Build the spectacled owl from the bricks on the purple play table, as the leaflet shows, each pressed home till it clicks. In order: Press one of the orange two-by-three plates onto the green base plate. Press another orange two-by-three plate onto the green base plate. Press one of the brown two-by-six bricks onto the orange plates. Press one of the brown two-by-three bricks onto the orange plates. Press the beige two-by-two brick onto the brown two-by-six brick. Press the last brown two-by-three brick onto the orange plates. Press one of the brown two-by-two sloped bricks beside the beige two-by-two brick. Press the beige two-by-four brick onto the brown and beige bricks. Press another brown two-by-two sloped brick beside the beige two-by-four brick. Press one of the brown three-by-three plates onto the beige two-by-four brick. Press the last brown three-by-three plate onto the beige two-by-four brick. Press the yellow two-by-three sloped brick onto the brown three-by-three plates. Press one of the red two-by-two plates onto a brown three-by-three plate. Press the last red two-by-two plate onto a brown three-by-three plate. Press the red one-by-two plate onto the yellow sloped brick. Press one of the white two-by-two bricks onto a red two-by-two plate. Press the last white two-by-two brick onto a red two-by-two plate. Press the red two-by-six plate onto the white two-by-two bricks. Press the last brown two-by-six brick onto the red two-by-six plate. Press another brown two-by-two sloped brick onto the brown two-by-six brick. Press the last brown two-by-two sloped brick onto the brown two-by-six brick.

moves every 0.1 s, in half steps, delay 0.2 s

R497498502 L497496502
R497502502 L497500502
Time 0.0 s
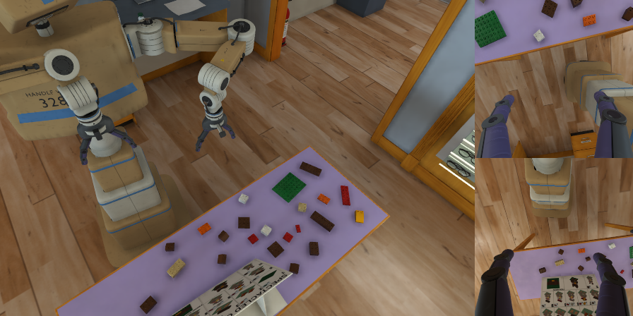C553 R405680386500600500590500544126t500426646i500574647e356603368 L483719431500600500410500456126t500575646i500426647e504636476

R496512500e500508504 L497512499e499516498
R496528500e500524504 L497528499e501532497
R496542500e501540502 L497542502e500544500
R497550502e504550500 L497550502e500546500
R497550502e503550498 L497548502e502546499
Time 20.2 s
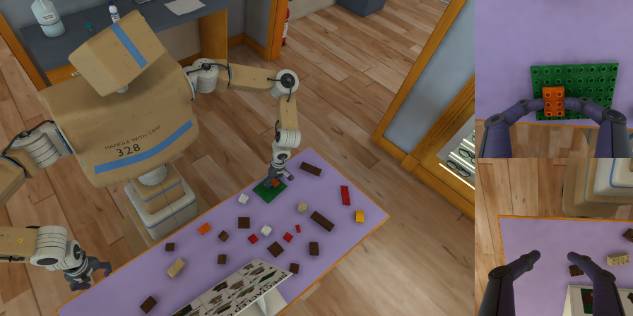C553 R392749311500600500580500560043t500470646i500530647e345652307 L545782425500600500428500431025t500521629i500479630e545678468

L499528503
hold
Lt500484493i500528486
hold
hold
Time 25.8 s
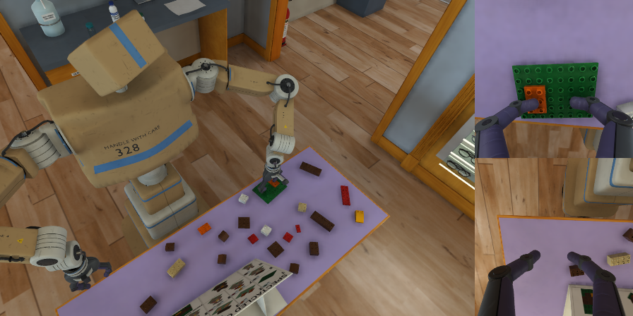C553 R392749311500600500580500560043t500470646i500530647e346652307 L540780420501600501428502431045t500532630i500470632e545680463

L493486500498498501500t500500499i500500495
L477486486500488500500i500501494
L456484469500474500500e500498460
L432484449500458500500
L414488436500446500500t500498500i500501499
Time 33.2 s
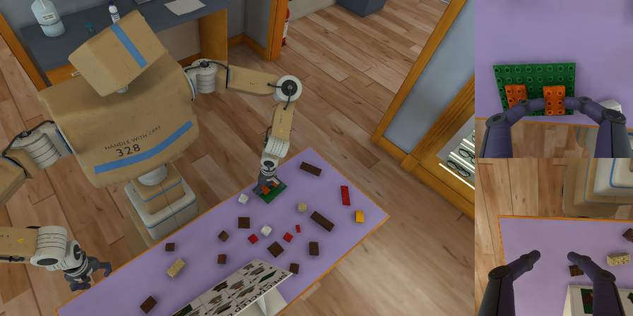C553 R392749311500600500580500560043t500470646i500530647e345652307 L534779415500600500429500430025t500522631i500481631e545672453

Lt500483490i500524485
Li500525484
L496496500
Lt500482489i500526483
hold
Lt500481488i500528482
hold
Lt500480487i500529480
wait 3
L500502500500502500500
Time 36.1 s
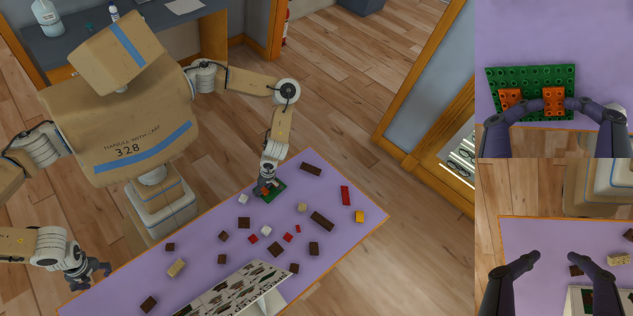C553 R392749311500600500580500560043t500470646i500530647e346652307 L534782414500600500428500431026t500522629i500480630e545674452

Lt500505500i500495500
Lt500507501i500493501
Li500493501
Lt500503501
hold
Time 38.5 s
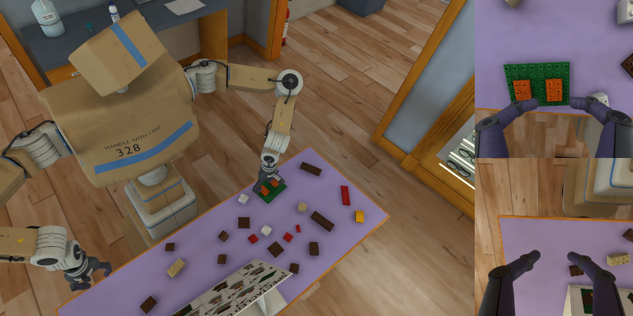C553 R392749311500600500580500560043t500470646i500530647e345652307 L534772414500600500428500431045t500531631i500469632e546668455

Li500471507
Lt500521500i500480500
Lt500509499i500489499
hold
Li500498500
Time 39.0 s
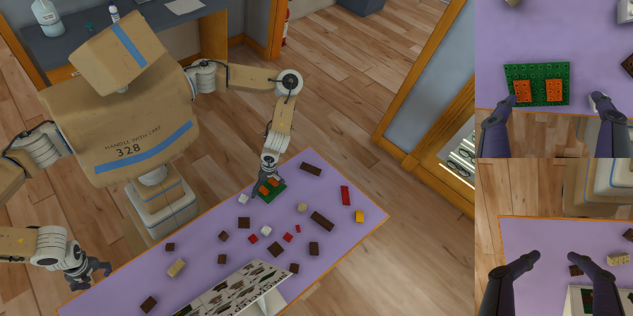C553 R392749311500600500580500560043t500470646i500530647e345652307 L534772414500600500428500431126t500572647i500429647e546668455

hold
L499496503t500488500i500512500
L501494502500498500500
L508492505500486500500t500490499i500511499
L519488512500466500500t500493499i500510499
L531488518500442500500t500494500i500511500
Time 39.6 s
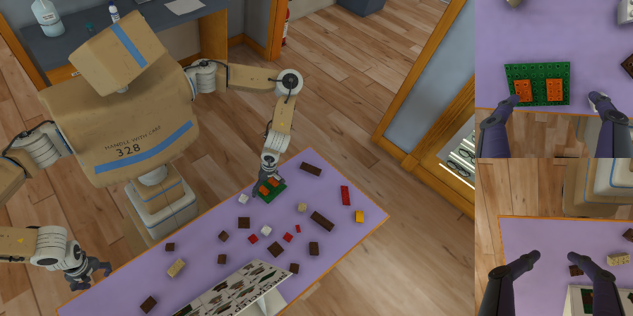C553 R392749311500600500580500560043t500470646i500530647e345652307 L534771414500600500428500430111t500564647i500437647e546668455

L542492525500422500500t500494500i500512500
L550494530500408500500t500494500i500513500e500500531
L553496531500402500500t500493500i500512500e500498526
L553496528500404500500t500493500i500512500
L554496529502402499500t500492500i500512500
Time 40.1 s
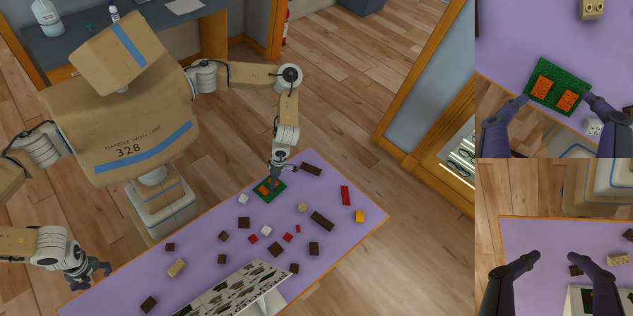C553 R392749311500600500580500560043t500470646i500530647e345652307 L544770420499600500483500401085t500555646i500453646e546668463

L553496531502400499500t500492500i500512500
L552496529499402498500t500492500i500505500
L552496529499404498500t500492500i500505500
L554494529500404500500t500490500i500503500
L553494531500402500500i500501500
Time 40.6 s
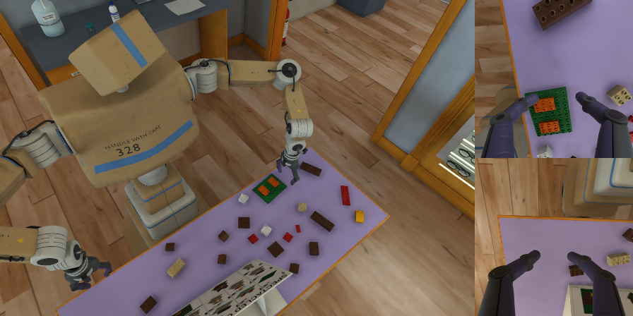C553 R392749311500600500580500560043t500470646i500530647e345652307 L558769427500600499565500424059t500543646i500467647e546669470

L554494529502400499500t500493499i500513498
L552496529502402499500t500496500i500501500
L553496528500402500500t500491498i500512497
L552496529500402500500t500498500i500495501e500504488
L552496529502404499500e502504477
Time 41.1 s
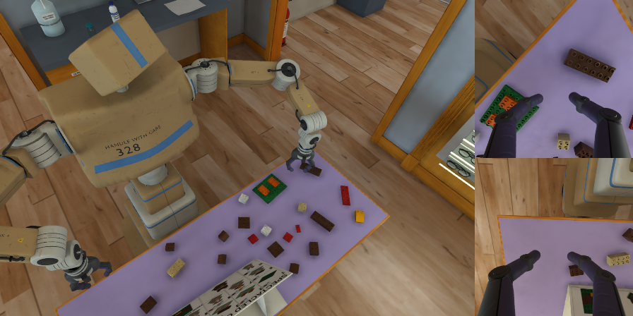C553 R392749311500600500580500560043t500470646i500530647e345652307 L573769435499600500600501503041t500532646i500474646e545671472

L552496529502404499500
L549498528501408497500
L541502524501422497500i500499500
L529508515502444499500
L515510509500468500500
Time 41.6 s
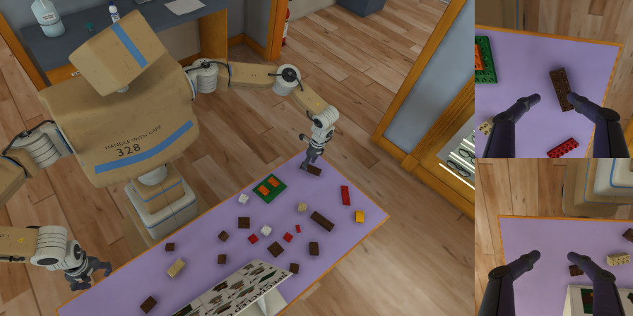C553 R392749311500600500580500560043t500470646i500530647e345652307 L586769442500600500564500577043t500530646i500470647e546673468

L505508504499486498500
hold
hold
hold
hold
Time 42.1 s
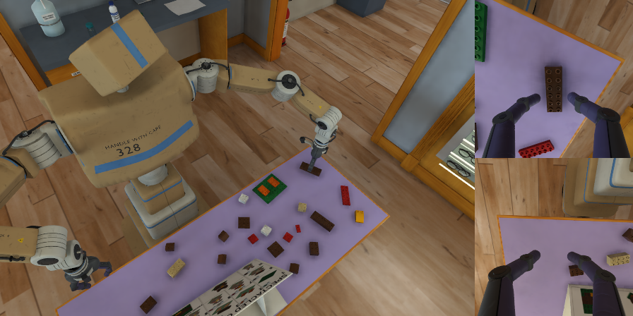C553 R392749312500600500580500560043t500470646i500530647e345652307 L590771444500600499547501588044t500530646i500470647e545676463

hold
L496496500
hold
hold
L496496500
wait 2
L497500502
L498506501
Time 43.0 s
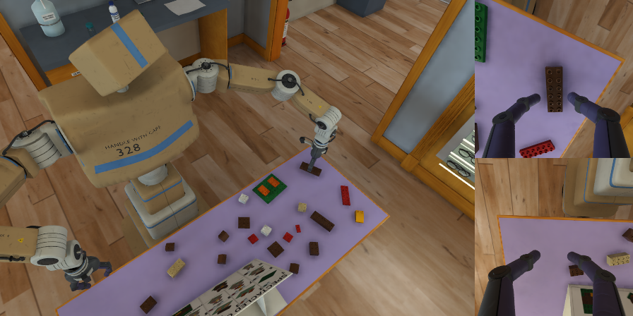C553 R392749312500600500580500560043t500470646i500530647e345652307 L589771443500600499547501588044t500530646i500470647e545676464

L498522501500502500500
L498534501t500496500i500504500
L497530502t500493498i500512497
L498514501t500496500i500505500
Lt500496500i500504500
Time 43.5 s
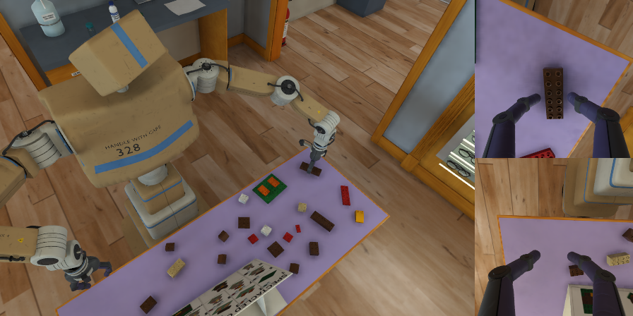C553 R392749311500600500580500560043t500470646i500530647e345652307 L590777443499600499548501588040t500529646i500472647e545680461

Lt500498501i500502501
L496496500t500497501i500504501
Lt500499500i500504500
Lt500490497i500515495
Lt500478491i500530485
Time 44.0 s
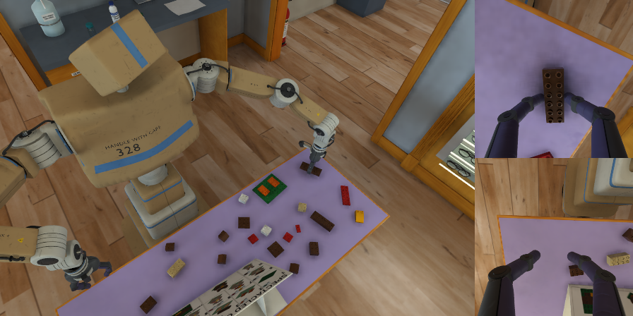C553 R392749312500600500580500560043t500470646i500530647e345652307 L590779443500600499548501588029t500524646i500478647e544681459

Lt500470485i500541475
Li500540477
Lt500470486i500540477
hold
hold
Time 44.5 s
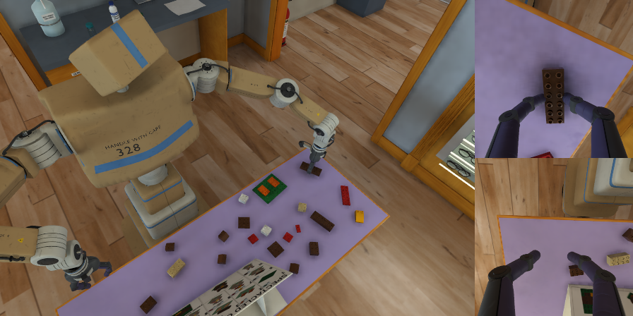C553 R392749312500600500580500560043t500470646i500530647e345652307 L590779443500600499548501588025t500521645i500480646e544681460

L497492502
L496486500
L492470498500504500500
L485454495500514500500
L463454486500538500500
L440466472500562500500
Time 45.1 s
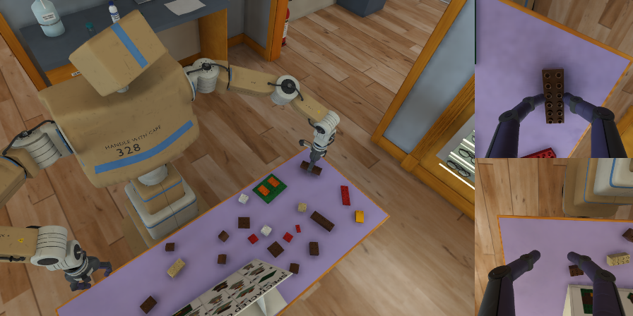C553 R392749311500600500580500560043t500470646i500530647e345652307 L589775443500600500549500587025t500521645i500480646e545679461

L419480462500582500500
L408490456500594500500
L402496453500602500500e502486506
L403498452501602502500
L406498453499600503500
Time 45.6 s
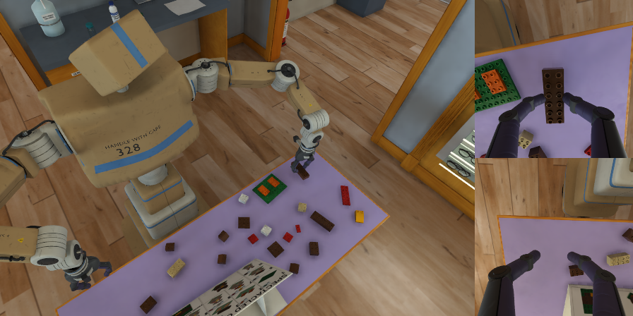C553 R392749312500600500580500560043t500470646i500530647e345652307 L572769434501600500592499539025t500521645i500480646e545672473

L404498454499600503500
L407500455499598503500
L412502459500592500500
L433508469500570500500
L454512480500548500500
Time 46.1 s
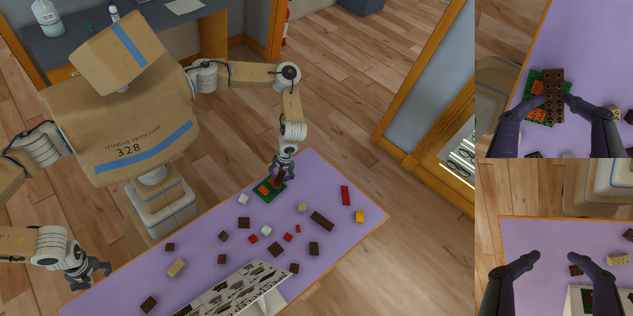C553 R392749311500600500580500560043t500470646i500530647e345652307 L548770422500600500588500452025t500521645i500480646e546671469

L476510489499524503500
L489506498
hold
hold
hold
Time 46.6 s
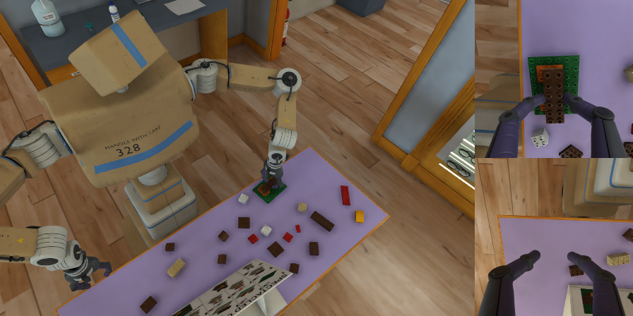C553 R392749311500600500580500560043t500470646i500530647e345652307 L540773418500600500569500428025t500521645i500480646e546673463

hold
hold
L500498500
L501498502
hold
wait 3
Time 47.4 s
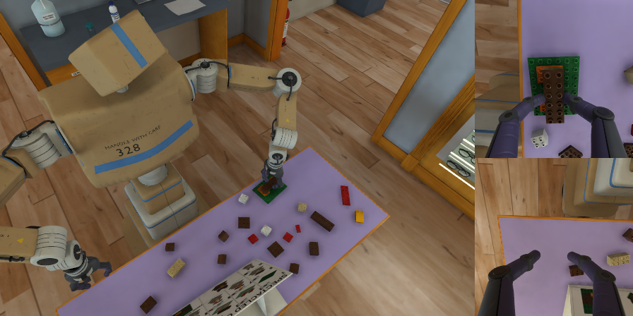C553 R392749311500600500580500560043t500470646i500530647e345652307 L540773418499600500570500428025t500521645i500480646e546673463

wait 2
L500502500499502498500
L500506500
L500506500500502500500
L500506500
L498506501e501498490
L498508504
L498512504
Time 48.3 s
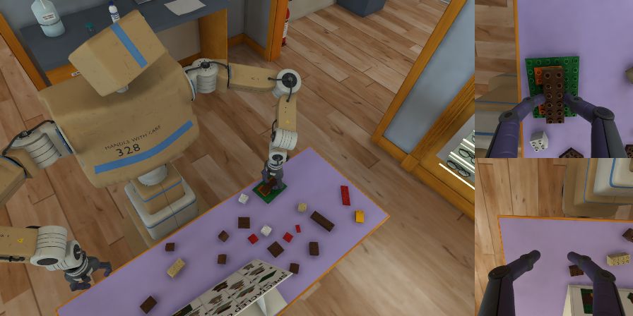C553 R392749311500600500580500560043t500470646i500530647e345652307 L541775418500600500569500427025t500521645i500480646e546674463

L498520504
L498524504
L498526504
L498524504
hold
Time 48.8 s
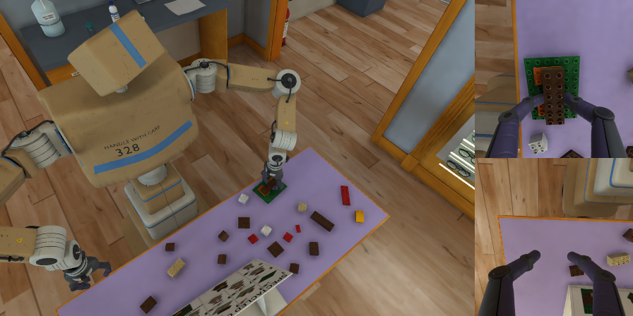C553 R391749311500600500580500560043t500470646i500530647e345652307 L541776418500600499569500427024t500521645i500480645e546674462

hold
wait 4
L499506506
L499500506
L498496504
L498494504
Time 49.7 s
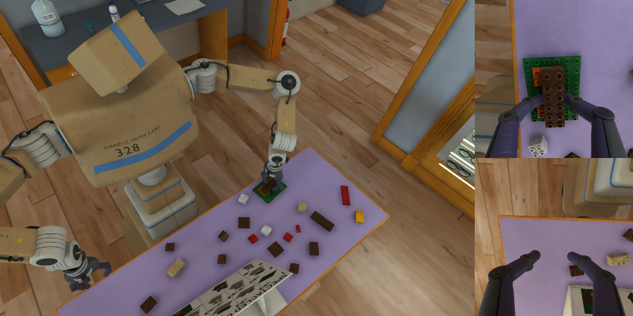C553 R391749311500600500580500560043t500470646i500530647e345653307 L541777418500600499569500427024t500521645i500480645e546675461

hold
L498496504
hold
L499500503
L499504503
